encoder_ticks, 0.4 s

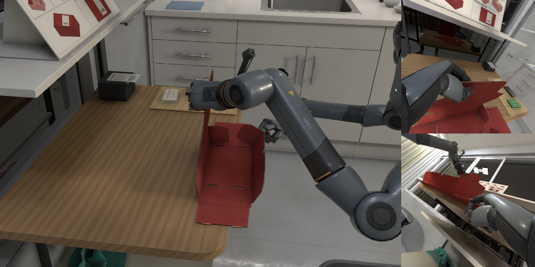R joints -14 11 20 91 117 -68 -101, 468 -255 714, 63 60 -49, 36 34 87, 0, tips 35 77 95, 30 110 121, 6 40 65, -13 37 59. L joints 34 31 -18 112 54 -65 66, 623 33 1026, -2 -82 -57, -100 0 4, 0, tips 18 -44 121, 24 -58 124, 6 -59 124, -14 -61 121. Torso joints 586. Base. Camera 529 997 1487, 10 -85 -51, -99 -12 1
1884,2178,2276,3088,3380,1269,898,0,35,77,95,30,110,121,6,40,65,-13,37,59,2431,2404,1845,3326,2661,1307,2802,0,18,-44,121,24,-58,124,6,-59,124,-14,-61,121,586,0,0,2048

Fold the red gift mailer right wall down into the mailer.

1936,2202,2267,3077,3356,1297,951,0,35,78,94,30,110,121,6,40,65,-13,37,59,2429,2403,1841,3320,2661,1305,2801,0,20,-65,111,24,-43,117,6,-50,120,-14,-58,121,586,0,0,2048
